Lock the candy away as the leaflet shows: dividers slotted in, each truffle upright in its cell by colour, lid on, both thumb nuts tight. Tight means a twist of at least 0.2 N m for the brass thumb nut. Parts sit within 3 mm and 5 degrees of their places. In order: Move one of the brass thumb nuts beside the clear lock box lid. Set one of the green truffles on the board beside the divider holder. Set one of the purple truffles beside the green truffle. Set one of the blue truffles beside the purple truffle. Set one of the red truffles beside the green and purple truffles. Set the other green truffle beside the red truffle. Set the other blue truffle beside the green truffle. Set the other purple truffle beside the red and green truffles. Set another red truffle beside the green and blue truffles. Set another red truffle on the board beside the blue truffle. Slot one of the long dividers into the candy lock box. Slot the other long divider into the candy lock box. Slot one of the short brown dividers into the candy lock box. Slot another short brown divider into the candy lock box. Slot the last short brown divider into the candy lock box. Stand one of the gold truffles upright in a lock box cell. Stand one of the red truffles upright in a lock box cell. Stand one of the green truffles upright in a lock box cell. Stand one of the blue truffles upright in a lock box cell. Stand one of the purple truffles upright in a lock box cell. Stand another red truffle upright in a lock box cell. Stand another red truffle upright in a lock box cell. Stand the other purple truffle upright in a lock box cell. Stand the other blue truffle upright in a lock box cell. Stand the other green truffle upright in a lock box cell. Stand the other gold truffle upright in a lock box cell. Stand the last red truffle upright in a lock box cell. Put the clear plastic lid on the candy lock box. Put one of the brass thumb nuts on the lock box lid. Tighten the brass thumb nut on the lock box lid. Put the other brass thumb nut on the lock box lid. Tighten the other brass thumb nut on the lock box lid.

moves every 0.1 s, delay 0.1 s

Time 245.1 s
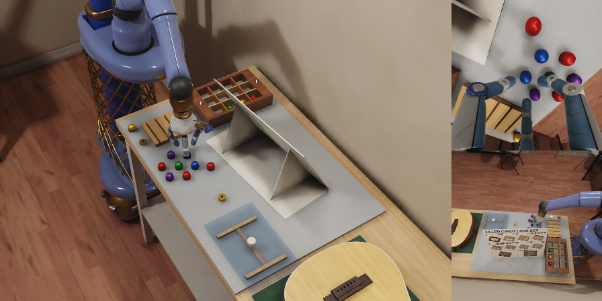C547 R468843574500600500419500442044t500470646i526515647m474515646e446735638

hold
R501509501499500500500t500502500i497498499m502499500
R503519501t500505500i495497499m504498500
R503519501i495497500
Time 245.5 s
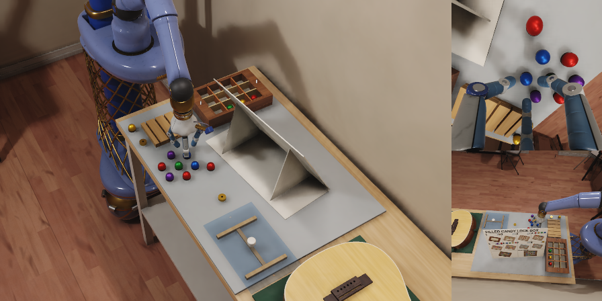C547 R468848574500600500419500442040t500472646i524513646m475515646e447737637

R501515501t500504500i496498500m504498500
R500508500t500504500i496498500m504498500
Rt500504500i496498500m504498500
Rt500504500i496498500m504498500
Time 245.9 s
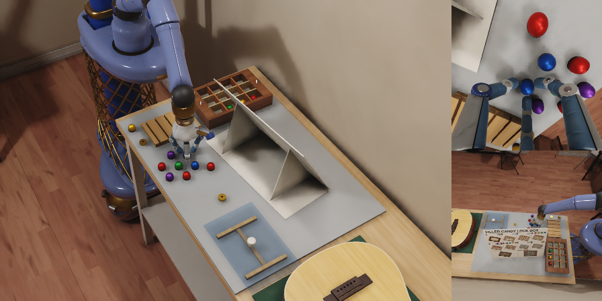C547 R469852575500600500419500442031t500476646i520511646m479512646e448739636

Rt500504500i496498500m504498500
Rt500504500i496498500m504497500
Rt500504500i496498500m504497500
Rt500504500i500501500m499500500
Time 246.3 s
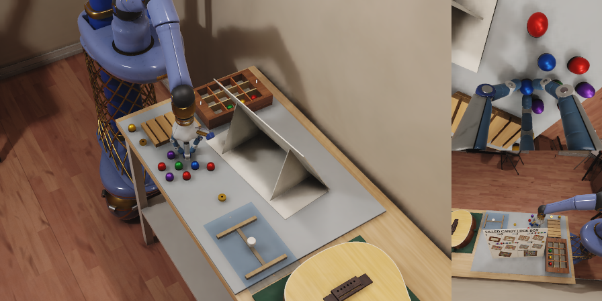C547 R469852575500600500419500442022t500481646i516509647m482510647e448739636

Rt500501500i497498499m503499499
Rt500505497i492496496m508496496
Rt500507496i488492494m513492494
R500498500t500508496m512493494
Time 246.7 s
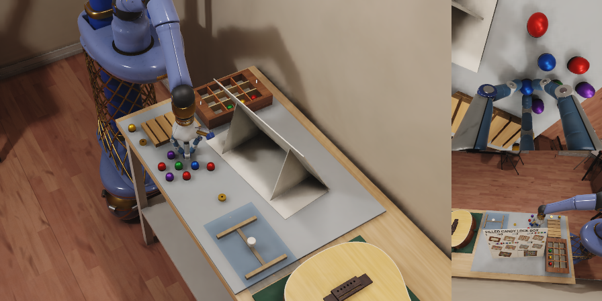C547 R469852575500600500419500442020t500483646i515509647m483510646e448739636

R500487501t500506498i491495496m509495496
R498475505t500505498i493497497m507496497
R494471519500501500500t500504498i494498497m506497497
R490472533500503500500t500503498
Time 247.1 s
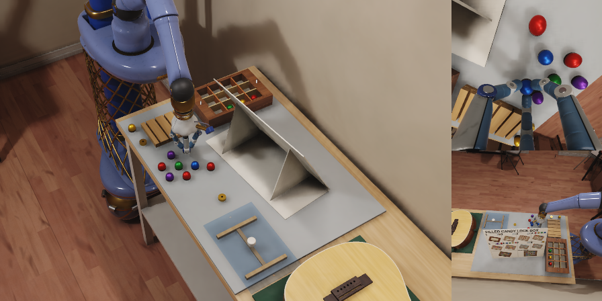C547 R468843578500600500418500442019t500483646i515508646m484509646e446732641

R488475541500503500500i495498498m505498498
R489479544501502500500t500503499
R493482546501503501500t500503499i496498498
R498484547501503501500m504498498
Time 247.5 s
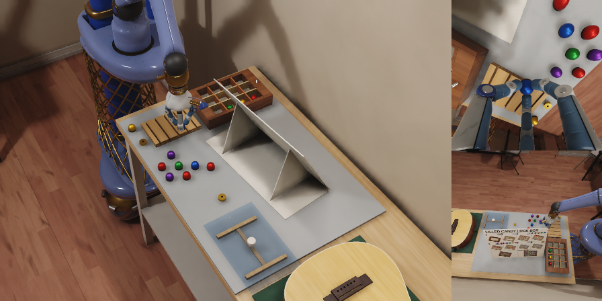C547 R463834595501600499416500445020t500482646i515508647m483510646e442720652

R506488548501503500500
R513492547501503500500t500502499
R519495546501503501500i496499498
R524498542501503501500
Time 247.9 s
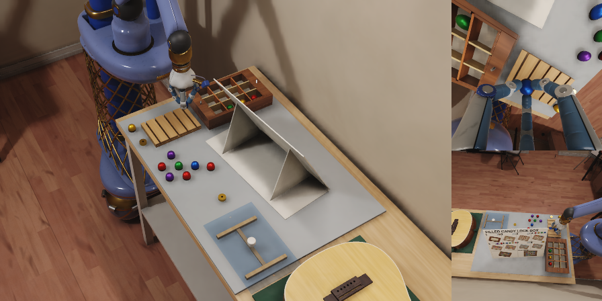C547 R468829618500600499413500450020t500482646i515508646m483510646e438710670

R531499537501503500500
R536500529501503500500
R540500509501503500500
R540502489501503500500
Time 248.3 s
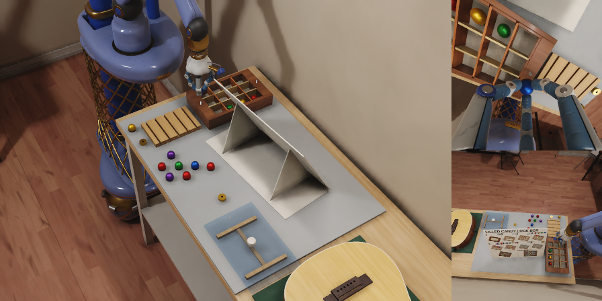C547 R483829630500600499411499454020t500482646i515508646m483510646e443711675

R533510478500503500500
R525518478500502499500
R514519486
R504516494
